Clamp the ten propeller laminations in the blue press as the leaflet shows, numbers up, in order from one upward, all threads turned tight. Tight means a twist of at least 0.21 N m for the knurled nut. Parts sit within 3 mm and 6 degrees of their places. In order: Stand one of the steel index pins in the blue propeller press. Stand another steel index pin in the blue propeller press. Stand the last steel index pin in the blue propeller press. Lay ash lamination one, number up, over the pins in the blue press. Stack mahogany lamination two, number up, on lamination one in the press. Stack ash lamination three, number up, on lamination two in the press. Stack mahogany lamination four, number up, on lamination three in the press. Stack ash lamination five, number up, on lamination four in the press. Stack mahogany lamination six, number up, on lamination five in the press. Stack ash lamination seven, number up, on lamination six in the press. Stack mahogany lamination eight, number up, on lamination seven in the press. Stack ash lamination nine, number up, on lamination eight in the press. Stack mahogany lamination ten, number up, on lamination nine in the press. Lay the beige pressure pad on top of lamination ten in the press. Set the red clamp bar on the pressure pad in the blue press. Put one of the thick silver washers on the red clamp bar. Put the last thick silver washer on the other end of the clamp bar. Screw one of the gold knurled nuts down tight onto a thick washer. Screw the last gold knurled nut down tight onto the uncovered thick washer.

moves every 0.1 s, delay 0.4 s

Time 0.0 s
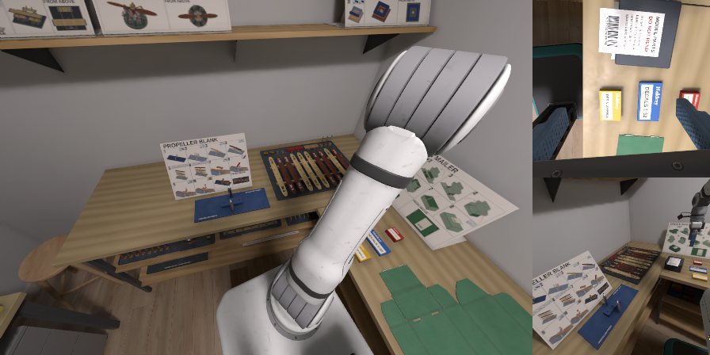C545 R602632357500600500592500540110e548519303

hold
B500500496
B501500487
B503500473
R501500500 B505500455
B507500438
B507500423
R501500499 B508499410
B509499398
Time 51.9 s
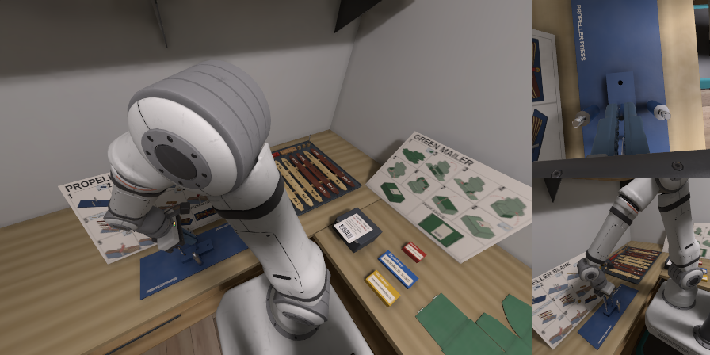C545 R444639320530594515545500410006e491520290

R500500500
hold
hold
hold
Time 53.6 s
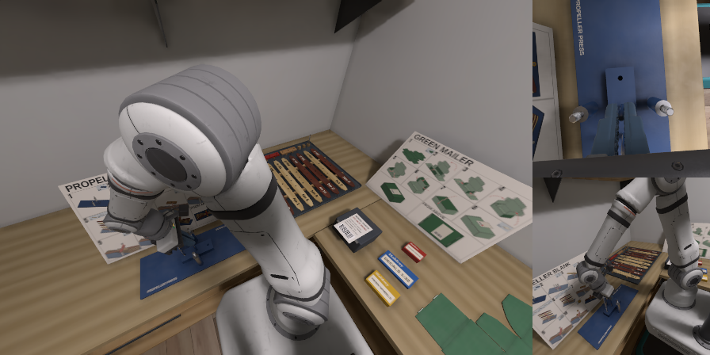C545 R443641319530594515545500411005e489521290

hold
R501503500
hold
R501502501
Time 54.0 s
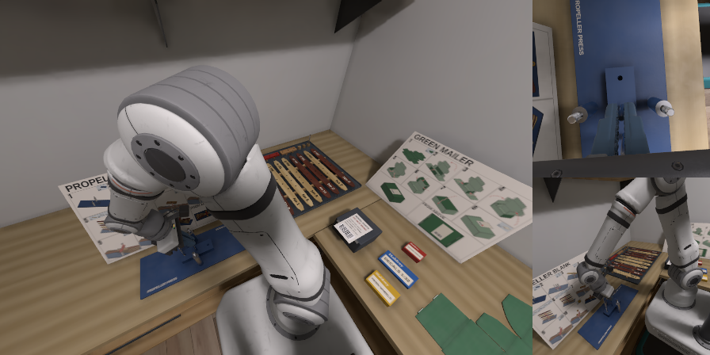C545 R443642319530594515545500411006e488521291

R501502501
R501503500
R501503500
hold
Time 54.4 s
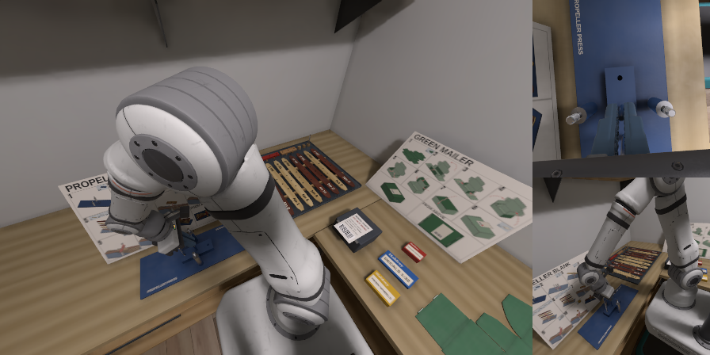C545 R443643319530594515545500411006e488522291

R500502500
R500502500
R501502500
R501502500
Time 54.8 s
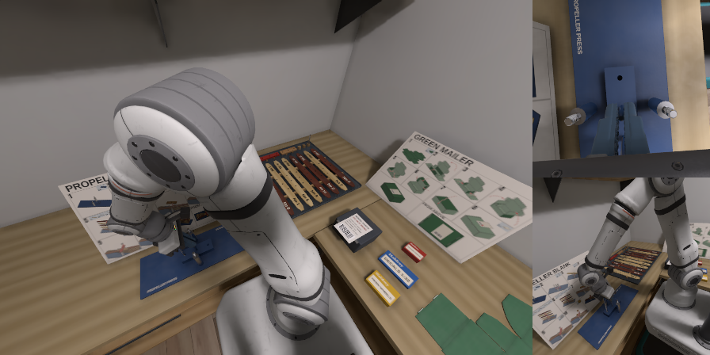C545 R443644319530594515545500411006e487522291

hold
hold
R501503500
hold
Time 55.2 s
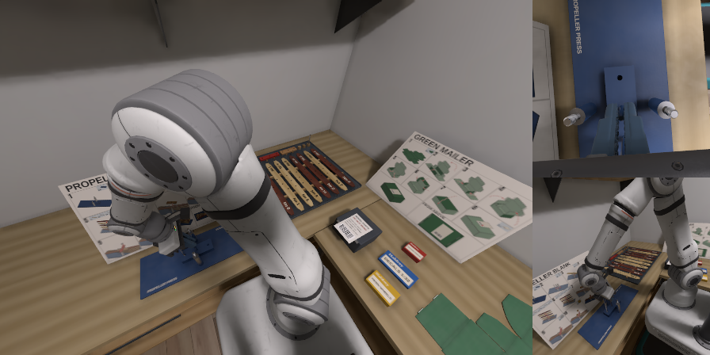C545 R443645319530594515545500411006e486522291

hold
R501502500
R500502500
hold
R500503501
R501502502
R502502501
hold
R502503500
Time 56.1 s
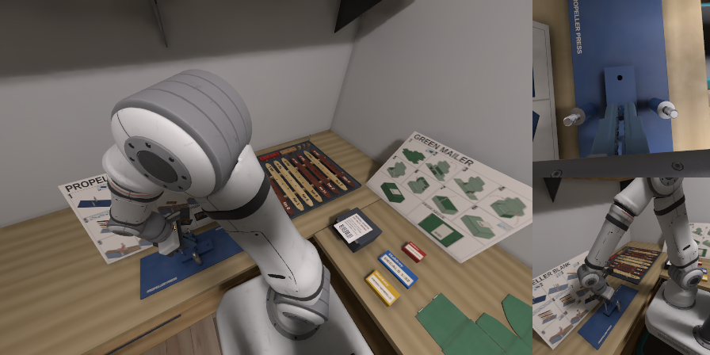C545 R443645319531594516545500411006e486522291

R503503499
R502503499
R502502499
R501502498
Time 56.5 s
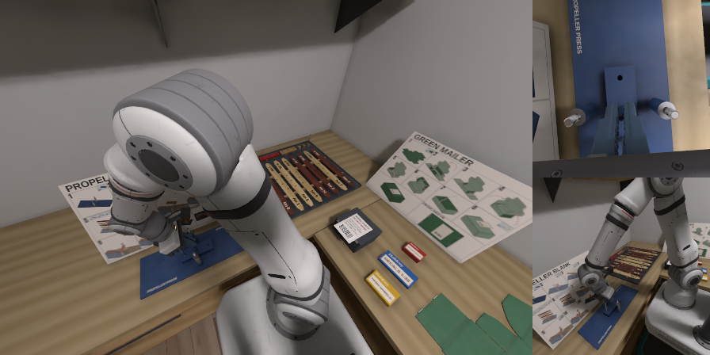C545 R443645319530594515545500411006e487522291

hold
R500503498
R499503498
R499503499
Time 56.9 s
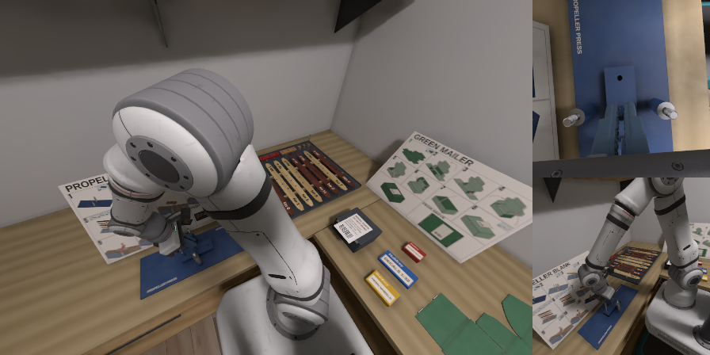C545 R443645319530594516545501411006e487522291

hold
R498502500
R498502501
R499503501
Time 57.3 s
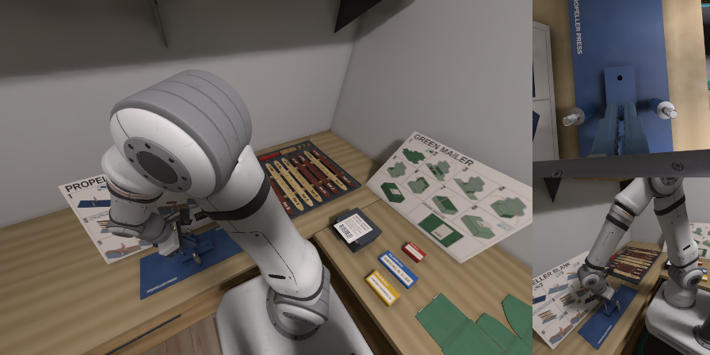C545 R443645319531594517545501411006e486522291

R499503502
hold
R500502502
R501502502
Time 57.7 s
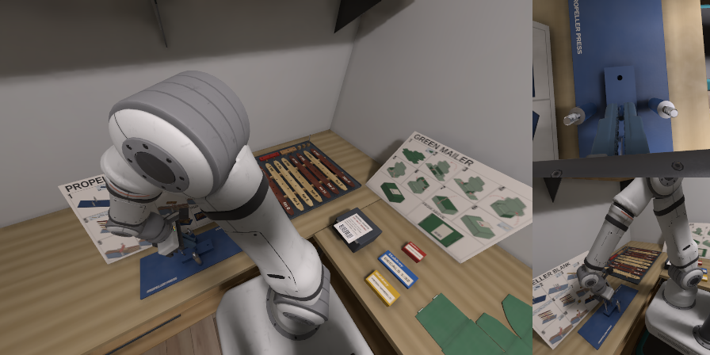C545 R443645319531594516545500411006e486522291

R502503502
hold
R503502501
hold
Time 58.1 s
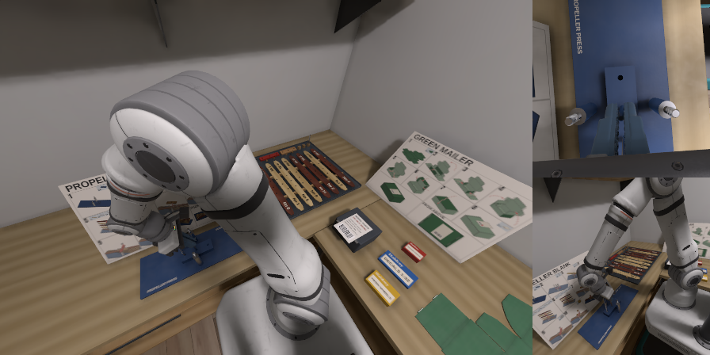C545 R443645320531594515545499411006e486522292

R503503500
R503503499
R503502498
hold
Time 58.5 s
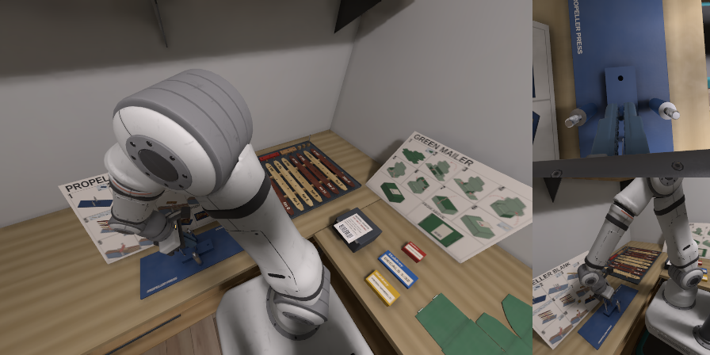C545 R443645320530594515545500411006e487522291

R503503498
R502503497
R502503496
R501503496
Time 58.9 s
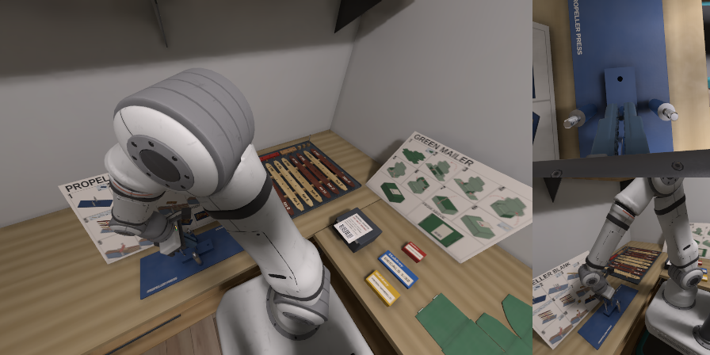C545 R443645319530594516545501411006e487522291

R500503496
R500503495
R499503495
R499502496
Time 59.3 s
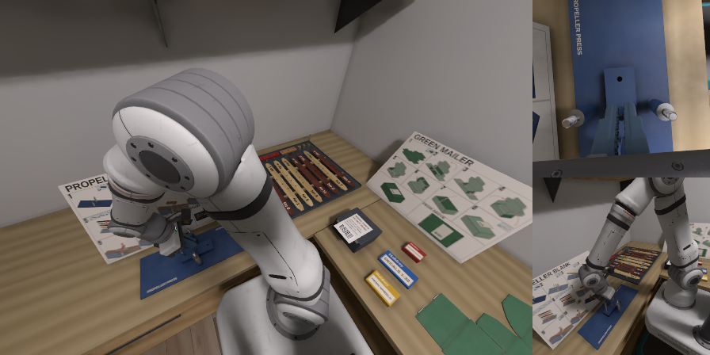C545 R443645319530594517545502411006e487522290

R498502497
R498503498
R498503499
R499503500
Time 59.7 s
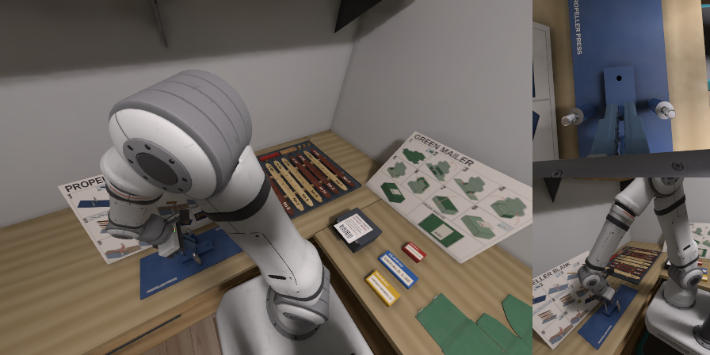C545 R443645319531594518545502411006e486522290

R500502501
R500502501499499501500
hold
R499503500
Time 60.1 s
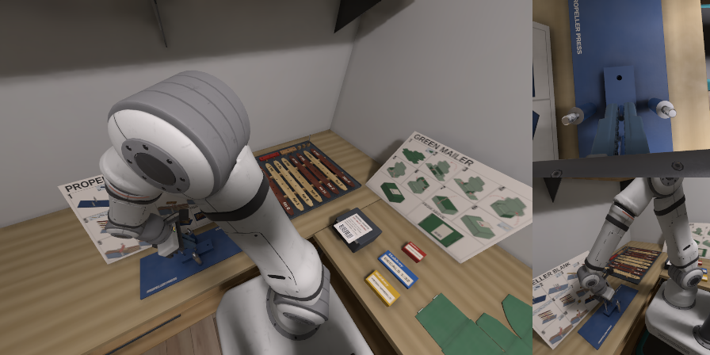C545 R443645319531594516545501411006e486522291

hold
R498503501
R498502501
R498502502
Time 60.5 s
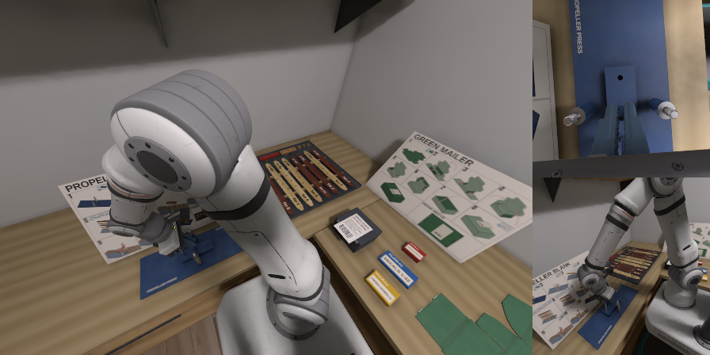C545 R443645319530594516546500411006e486522291

R498503502
R498503503
hold
R499502504
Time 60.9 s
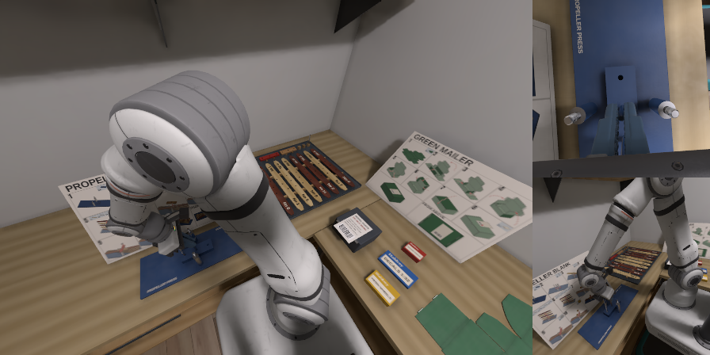C545 R442645319531594516546500411006e486522291

R499502505
R500503505501500501500
R501503505
hold
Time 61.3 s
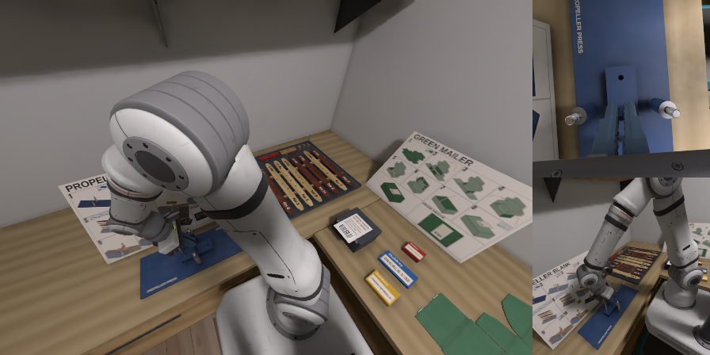C545 R442645320531594515546499411006e485523292

R501502502501500500500
R500501500
R500500498501501500500
R500499497
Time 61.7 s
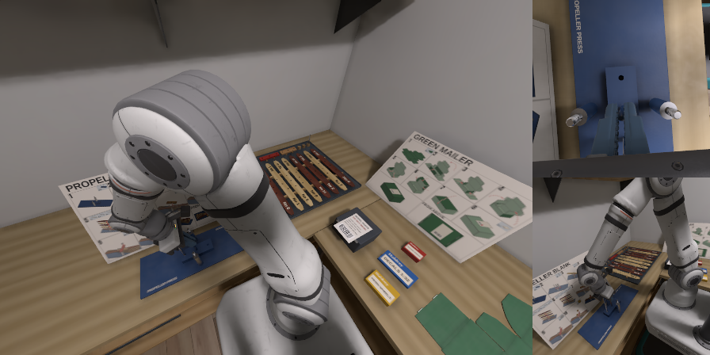C545 R443645320530594514546498411006e486522292

R500499497500501500500
R500501498
R500502498
R500503499
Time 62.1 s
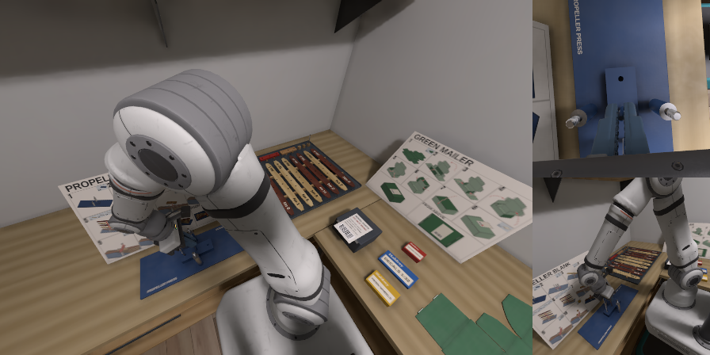C545 R443645319531594515545499411006e486522291

hold
hold
R499503498
R497503497
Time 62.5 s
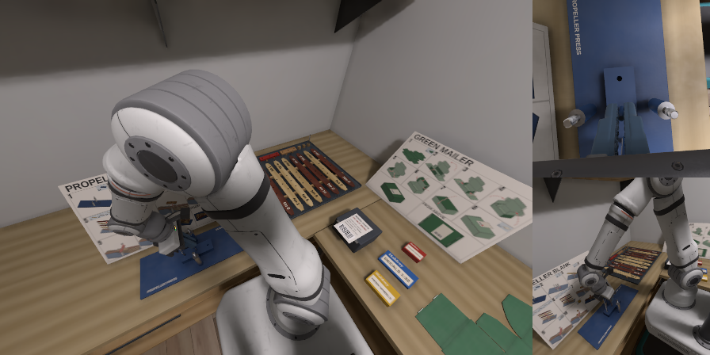C545 R443645319531594515545500410006e486522291

R497503496
R498503497
R499502498
R499502499
R499502500499500500500
R499503500501500500500
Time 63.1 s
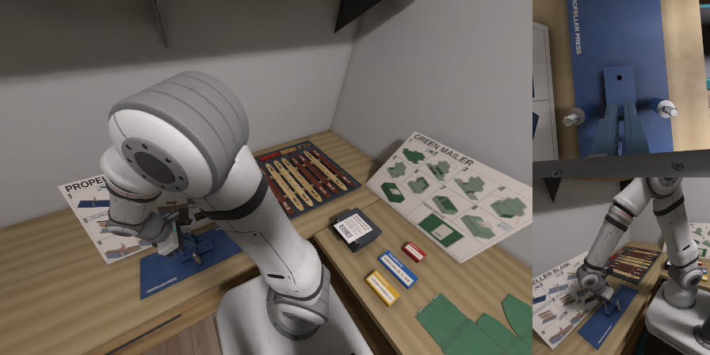C545 R442645319531594515544500410006e485523291

R503502500502500499500
R505501500
R505500499
R505499499
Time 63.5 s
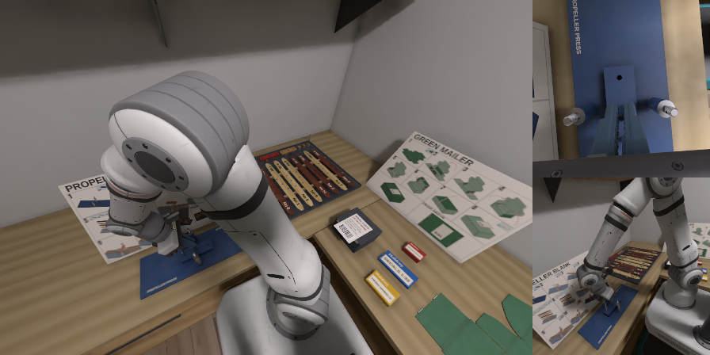C545 R442645319531594515545500410006e485523291

R504500498
R505501498
R504502498
R504504498
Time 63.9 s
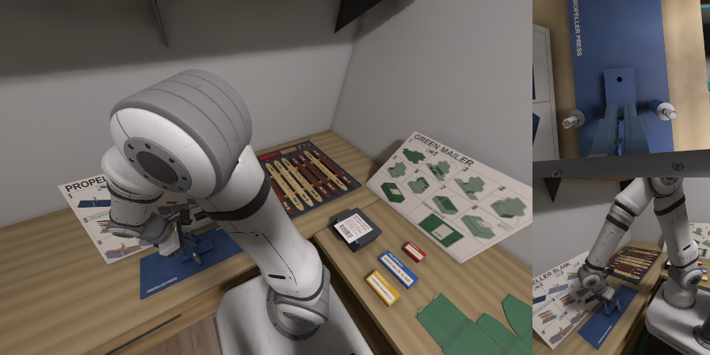C545 R444645319531594517545502411006e487522290

R504504498
R505503497
R504503495
hold
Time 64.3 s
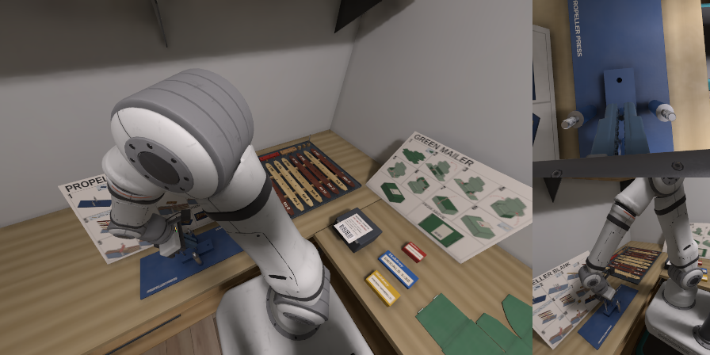C545 R444645319531593518545502411006e487522290

hold
R503503497498500498500
R502503499497499499500
R501503501498498499500
R500503502498498499500
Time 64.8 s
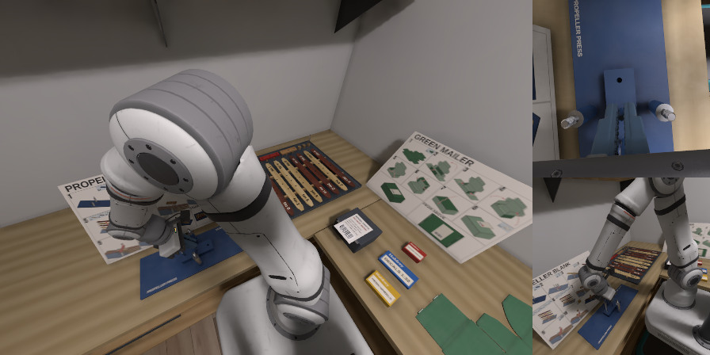C545 R444645319531593519545503411006e487522290

R500502503
R500503503
hold
R500502501
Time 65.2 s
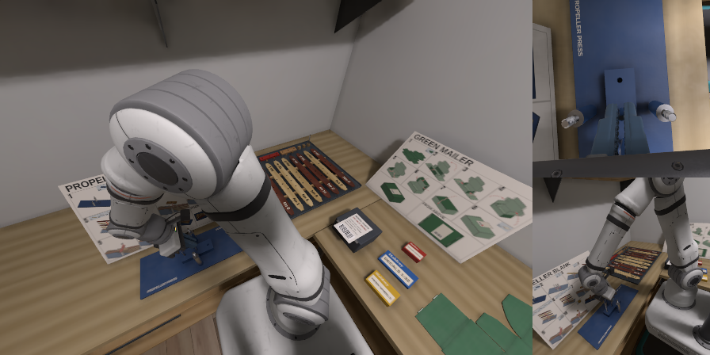C545 R443645319531593518547502412006e486522291

hold
R500503501
R499503500
hold
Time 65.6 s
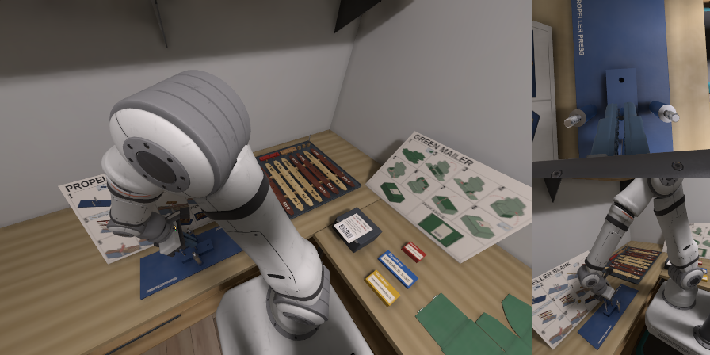C545 R443645320531593517547500412006e486522291

R498502500
R497503500
hold
R496503500
R495502500
R495502501
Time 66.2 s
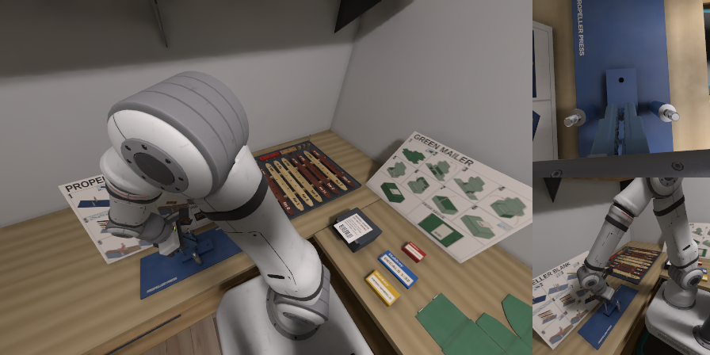C545 R443645320532593518547500412006e485523291

R495503501
R495503502
R496502503
R495502504
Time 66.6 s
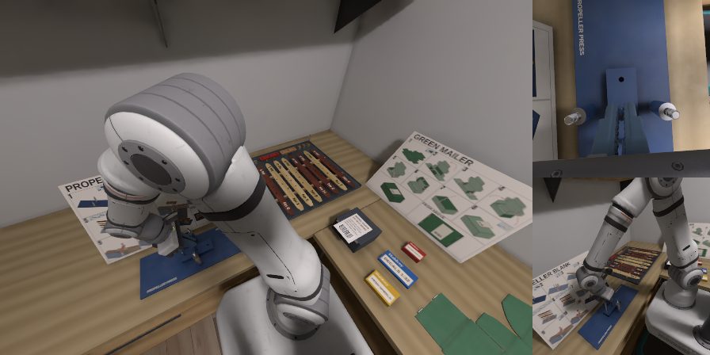C545 R442645320533593517547500412006e484523291

R496502504
R497502503
R499502502
R500502501
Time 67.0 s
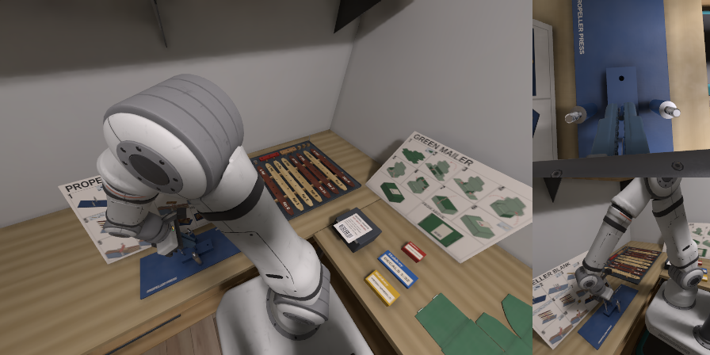C545 R442645320534593516547499412006e484523292

R501502500
R501502499
R501502499501501500500
R501503499
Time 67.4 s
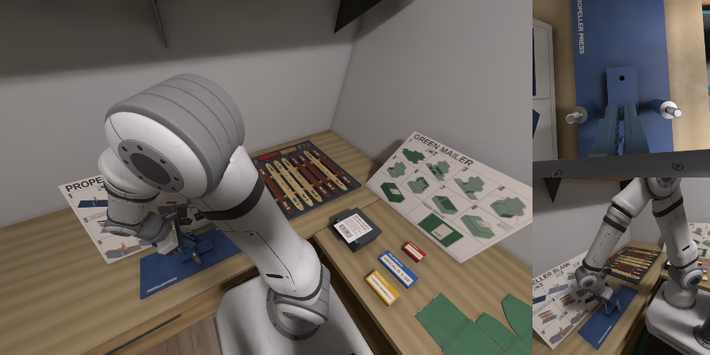C545 R442645320533593516547499412006e485523291

hold
R501503501
R501502502
R502502502
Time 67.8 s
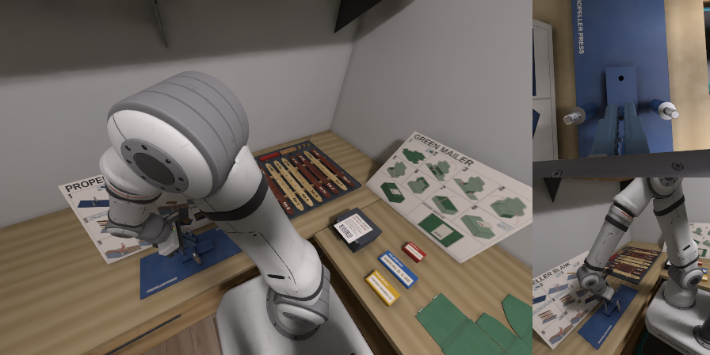C545 R443645319532593517547501411006e485523291

R503503502500500500500
R504503502
hold
R503502500
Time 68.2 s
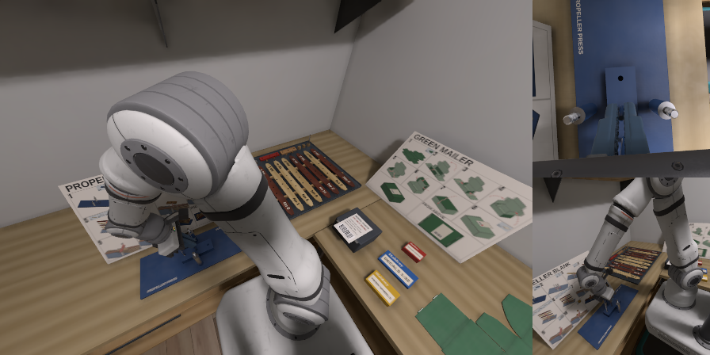C545 R443645320532593517546500411006e486522291

R502502499
R502503500500502499500
R503503500500502499500
R503503500500500499500
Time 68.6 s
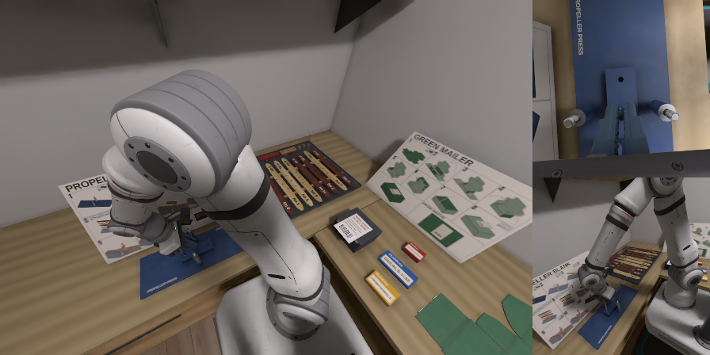C545 R443645320531594517546501411006e486522291

R502502500500497499500
hold
R502503499
R503503499500503499500
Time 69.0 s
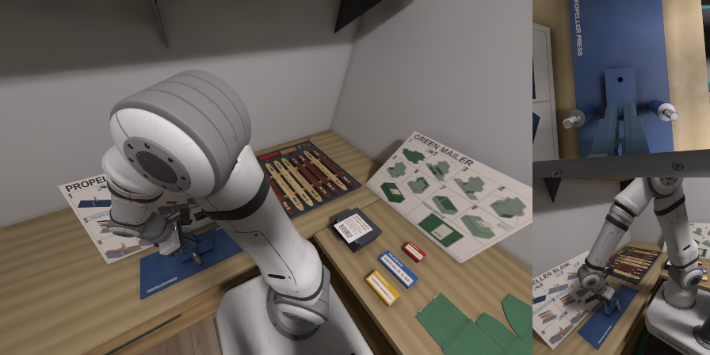C545 R443645319531594517545501411006e486522291

R502503500
R501503500499501499500
R501502500499497499500
R502502500500497499500
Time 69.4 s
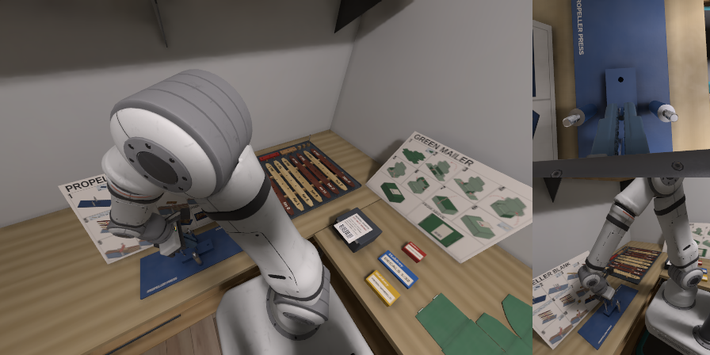C545 R443645319531594518547501412006e486522291

R502503500500499499500
R501503500500502499500
R501503501500504499500
R502502501500502499500
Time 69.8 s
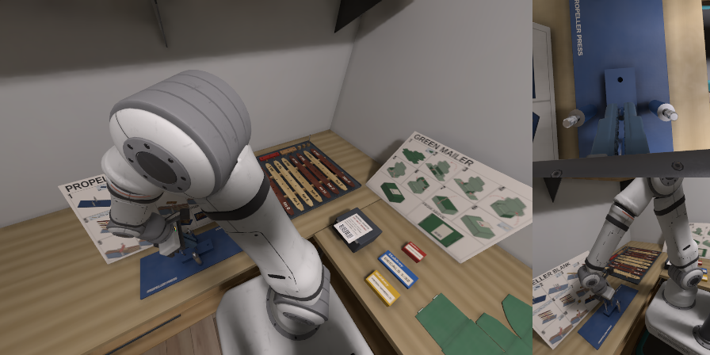C545 R443645319531593518548501412006e486522291

R503503501500498499500
R503503501500496499500
R502502500500498499500
R503502500500502499500
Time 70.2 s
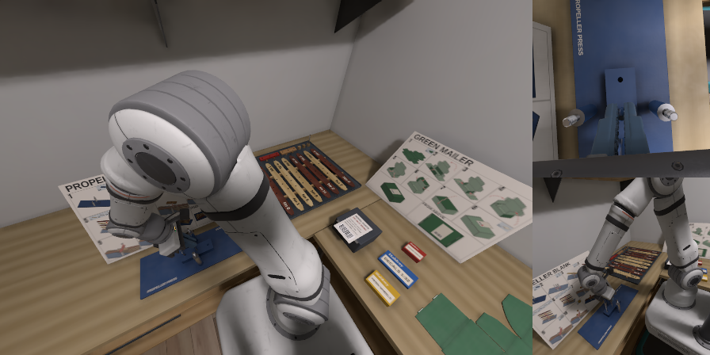C545 R443645320532593517545501411006e486522291

R503503500500504499500
R503503499
R503503499500499499500
R502503499500496499500
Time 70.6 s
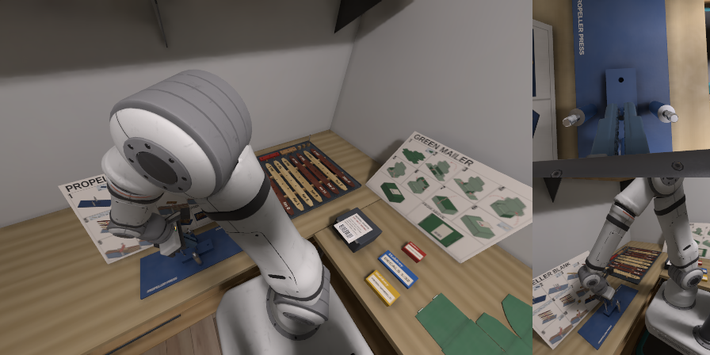C545 R443645319531593518548501412006e486522291

R501502499
R501503499499501499500
R501503499499504499500
R500503499
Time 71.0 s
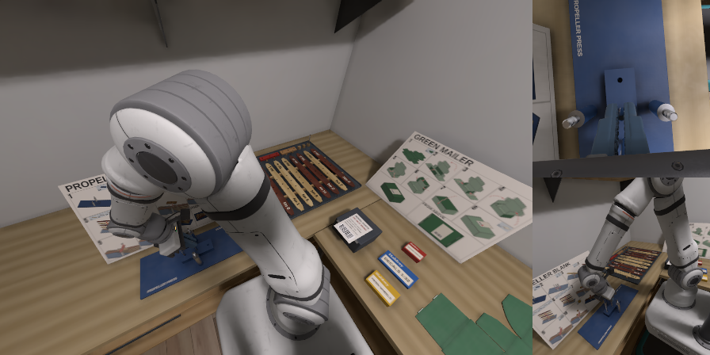C545 R444645319531593518546502411006e487522290

R500502500499500499500
R500502500499498500500
R500502500499498500500
hold
